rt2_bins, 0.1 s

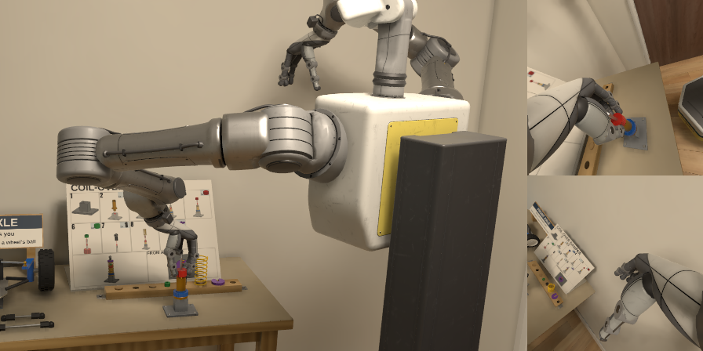R 524 -204 583, 0 0 -100, 100 0 0, 104, tips 9 -10 133, 25 112 135, 7 113 135, -11 113 131. L 554 128 113, -6 1 -100, -12 99 2, 20, tips 15 -31 134, 26 -67 135, 7 -67 135, -11 -47 60. Base. Camera -839 1092 734, 74 -64 -21, -65 -76 6

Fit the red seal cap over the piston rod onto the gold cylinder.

0 128 128 128 128 128 128 0 128 128 128 128 128 128 128 128 128 128 128 128 128 128 128 127 128 90 243 128 128 128 128 128 128 128 128 128 128 128 128 128 128 128
